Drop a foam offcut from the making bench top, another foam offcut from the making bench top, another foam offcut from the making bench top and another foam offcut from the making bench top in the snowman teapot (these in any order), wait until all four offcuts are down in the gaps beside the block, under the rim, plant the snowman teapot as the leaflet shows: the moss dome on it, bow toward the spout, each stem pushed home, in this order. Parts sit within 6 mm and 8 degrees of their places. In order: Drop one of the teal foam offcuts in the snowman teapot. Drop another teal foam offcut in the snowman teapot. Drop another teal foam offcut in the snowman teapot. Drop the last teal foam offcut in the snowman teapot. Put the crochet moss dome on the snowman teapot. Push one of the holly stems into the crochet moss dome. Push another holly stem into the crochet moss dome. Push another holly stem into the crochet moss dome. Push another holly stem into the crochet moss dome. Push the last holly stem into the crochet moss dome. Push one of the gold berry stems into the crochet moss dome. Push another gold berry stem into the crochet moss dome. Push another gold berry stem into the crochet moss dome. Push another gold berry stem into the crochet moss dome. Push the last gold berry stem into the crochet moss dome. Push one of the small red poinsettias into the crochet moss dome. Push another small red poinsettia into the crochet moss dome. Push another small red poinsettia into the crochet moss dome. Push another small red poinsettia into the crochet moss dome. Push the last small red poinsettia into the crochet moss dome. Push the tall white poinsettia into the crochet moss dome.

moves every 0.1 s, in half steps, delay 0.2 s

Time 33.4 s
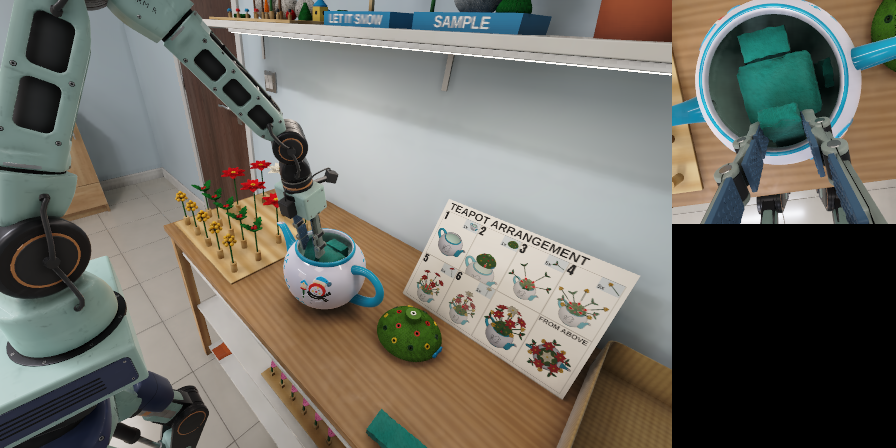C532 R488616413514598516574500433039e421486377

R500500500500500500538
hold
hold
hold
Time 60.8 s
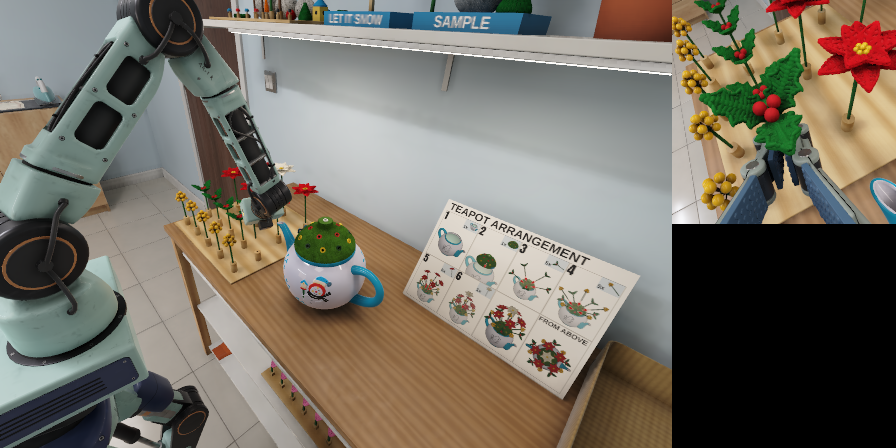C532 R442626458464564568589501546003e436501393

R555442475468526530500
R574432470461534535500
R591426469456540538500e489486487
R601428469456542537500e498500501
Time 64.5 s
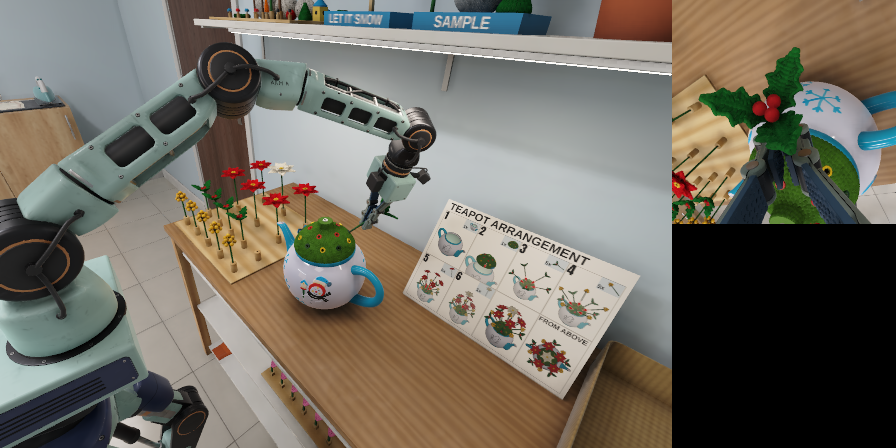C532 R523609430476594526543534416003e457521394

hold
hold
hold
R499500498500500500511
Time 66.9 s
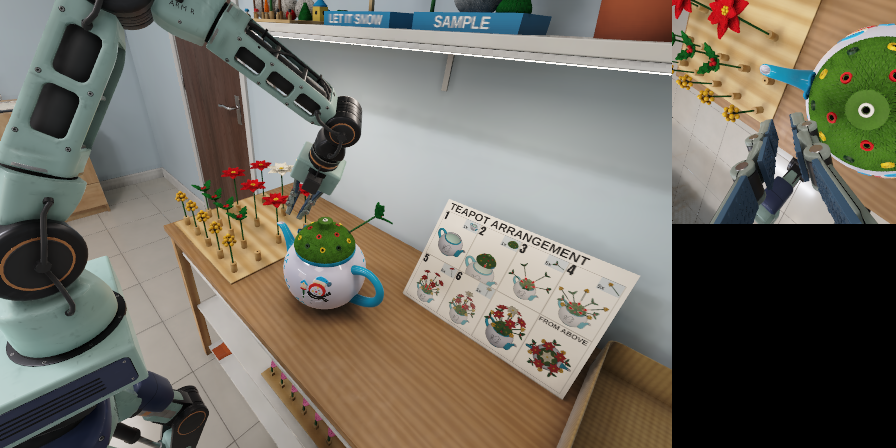C532 R476598425463585538591541496017e432490379

R410568565530460490500
R417572571530462490500e514528540
R425574577530466488500e516538547
R429574582530470488500e522546552
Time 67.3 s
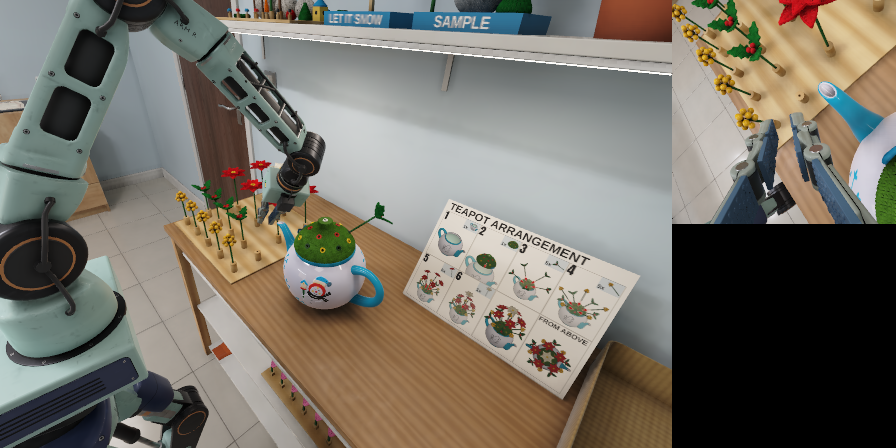C532 R455613439457579544589529535017e431492382

R434574584528474490500e525554555
R443570581526478491500e525558553
R455562573525482491500
R466550560519486493500
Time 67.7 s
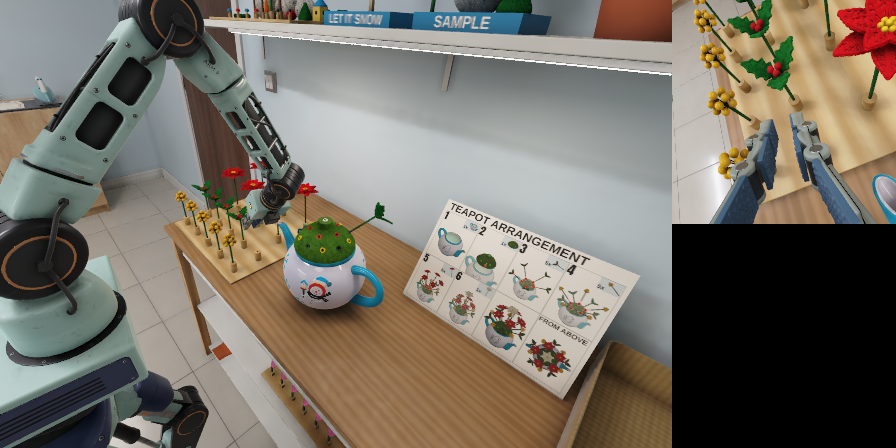C532 R440629457452573550580512559017e436502393

R478532541513492495500
R490518525507496495500
R497506510
R501500502502500499500
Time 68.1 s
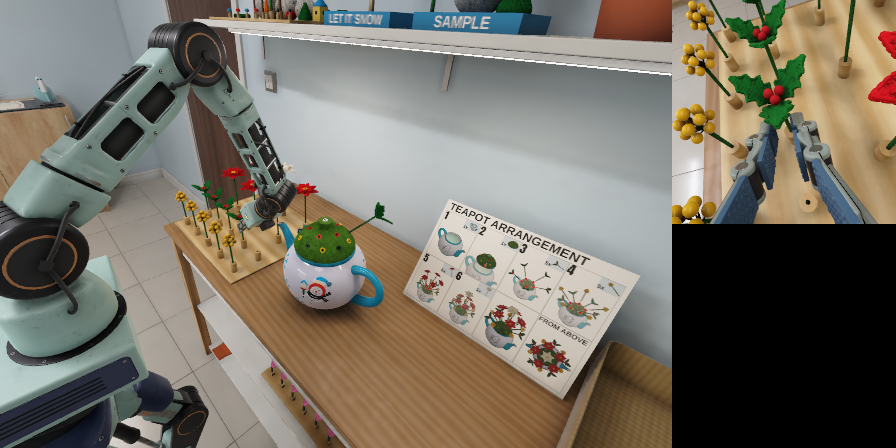C532 R433639468450568553574501567017e440512401

hold
hold
R499504503
R494510506
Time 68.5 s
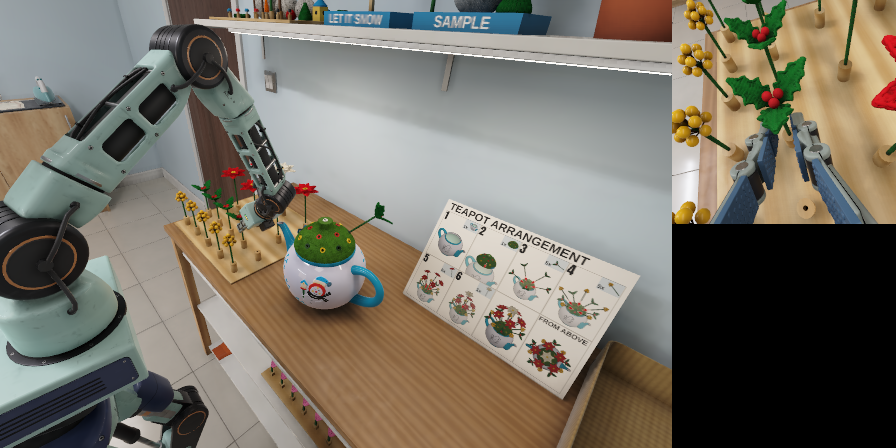C532 R433639469450568554574500568017e440513402

R487518513
R485522518
R481524519
R481524517
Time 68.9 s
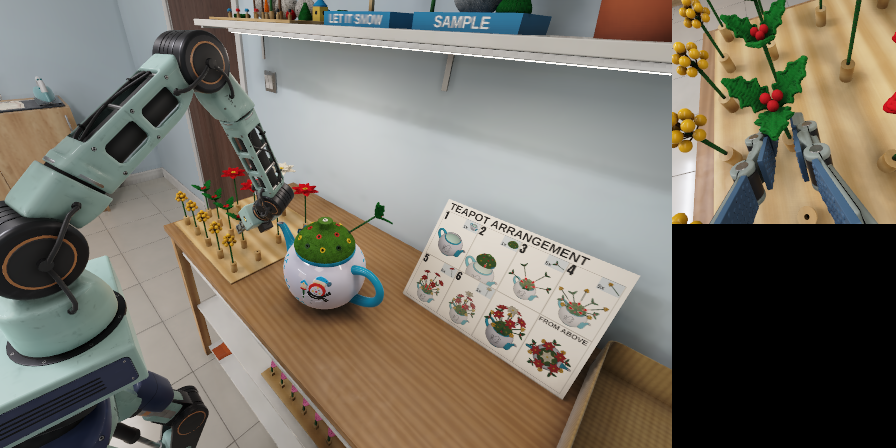C532 R431642471451568554574500568017e440515403

R486518513
R492512507
R497506503
hold
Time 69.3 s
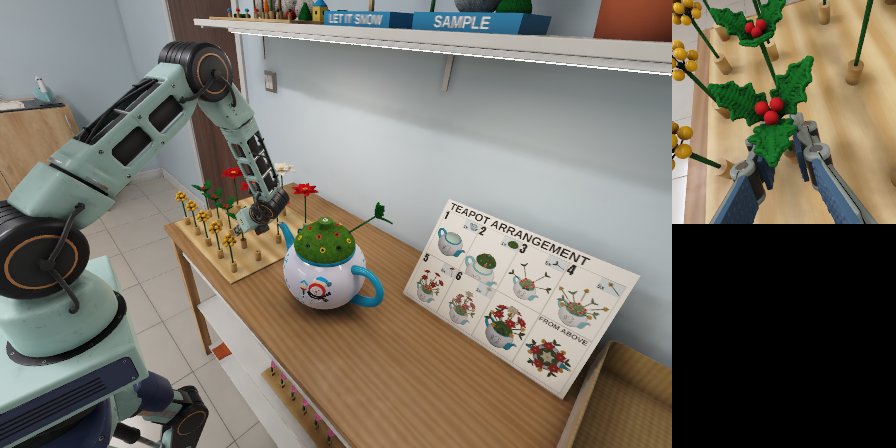C532 R428647474450568554574500568017e440519406

hold
R500498500500500500483
hold
hold
hold
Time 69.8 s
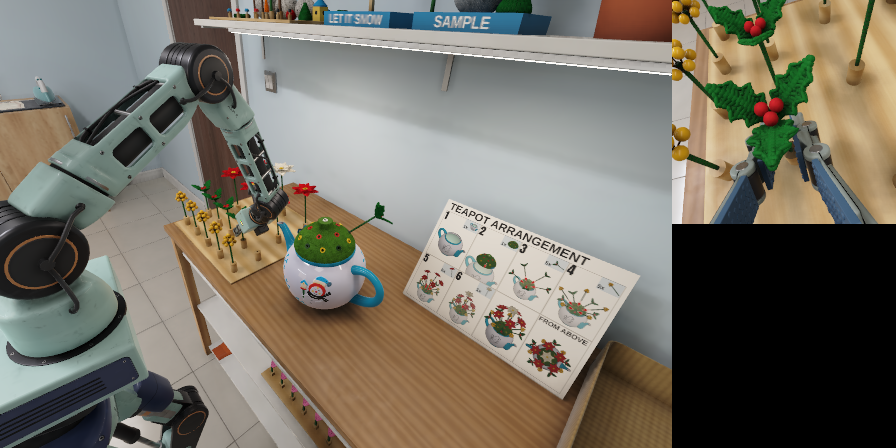C532 R427647474451568554574500568015e440520407

hold
hold
R500498500
R500484500
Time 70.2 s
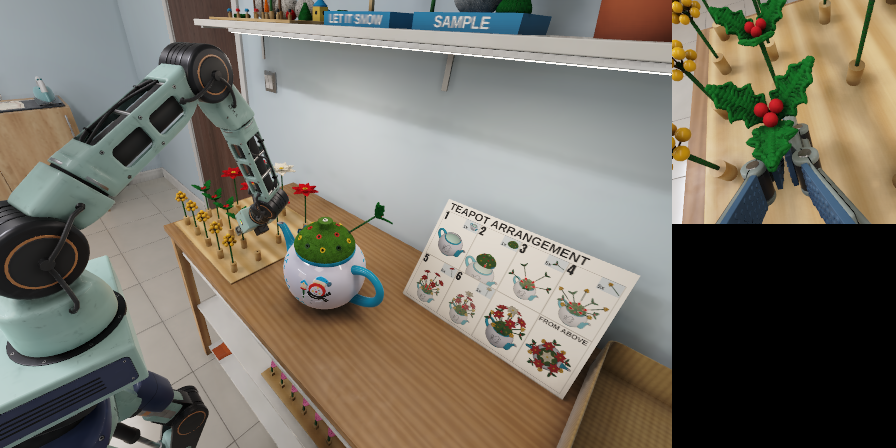C532 R427647474451568554574500568002e440520407

R500464500
R500436500e474454479
R500416500e467442471
R500424500
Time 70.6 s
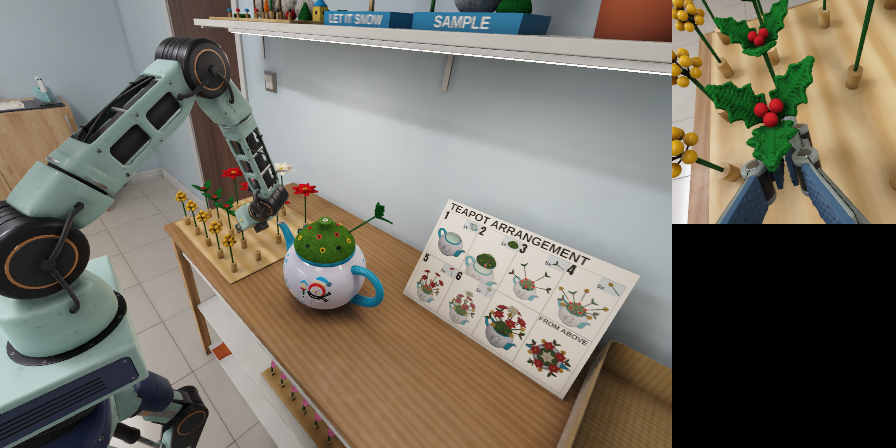C532 R427643474451568554574500568002e439517405

R497448499
R500472500
hold
hold
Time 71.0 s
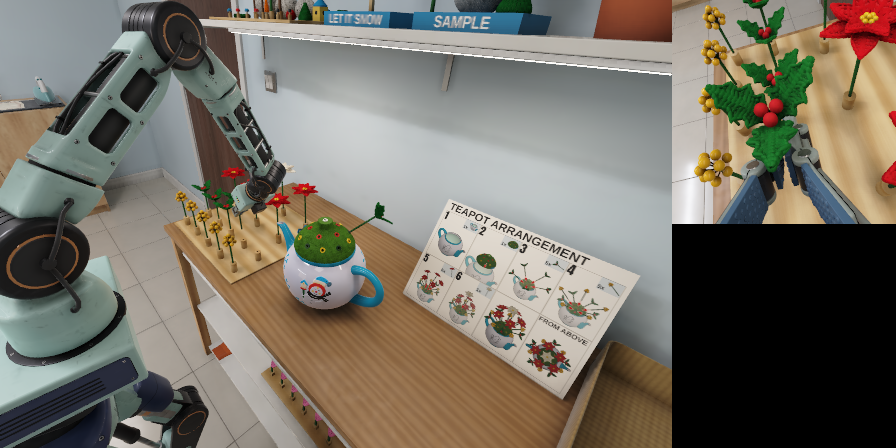C532 R427628474451568554574500567002e433506399

hold
hold
R511490494491504499500
R523478486480510498500
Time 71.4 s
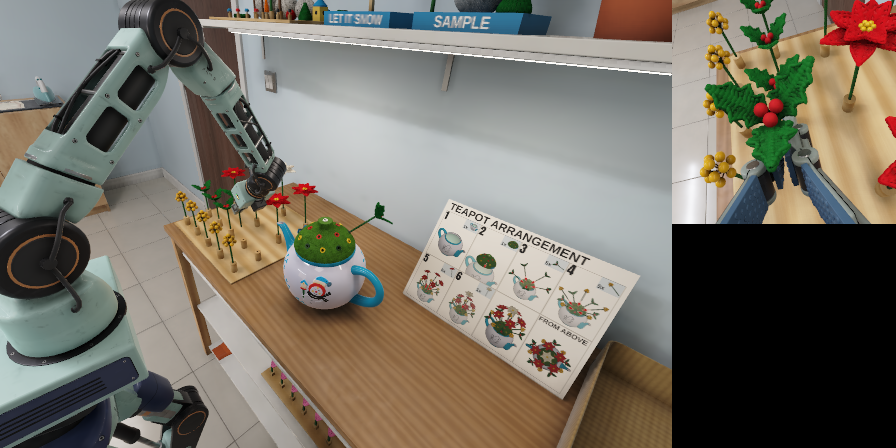C532 R427626474450568554574500568002e433505399

R538460476465516495500
R557448470452524491500
R577438467444532485500
R592434466440540480500e432486506
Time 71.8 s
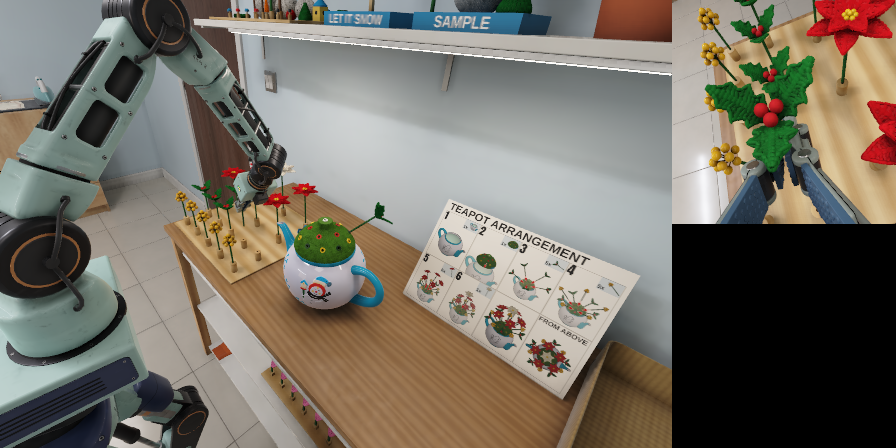C532 R432622471455576547579509561002e427500396

R605434468440548474500e438502523
R611442472445550470500e456522538
R621452475450552465500
R622466481457550460500
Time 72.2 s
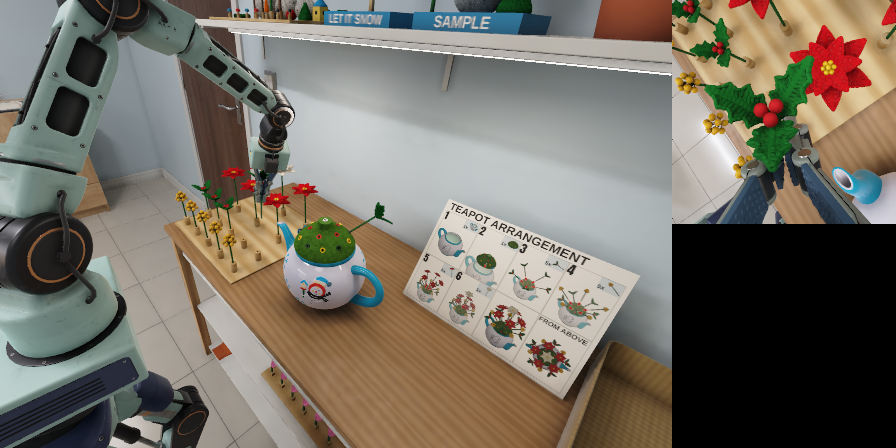C532 R452607463477595519594517529002e414496397

R621484483466546457500
R619500484472542455500
R604514487480534460500
R579520490487524469500
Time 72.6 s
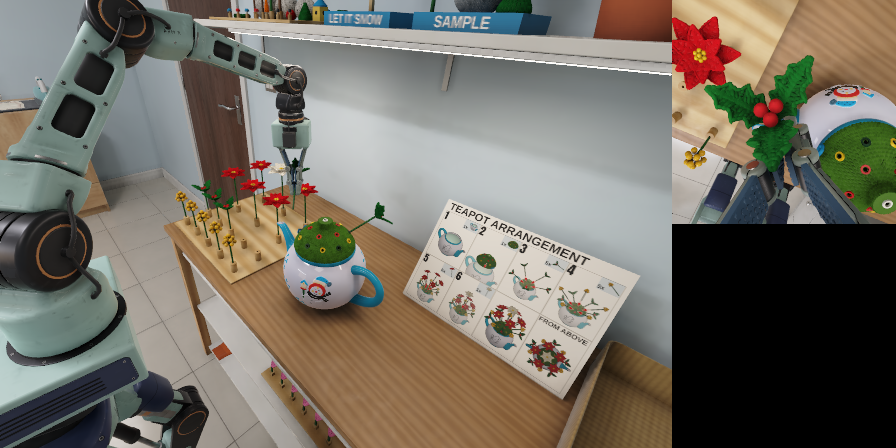C532 R478599458506599490599493489002e411507408

R552518492495514479500
R528514497498506488500
R512508498498502494500
hold
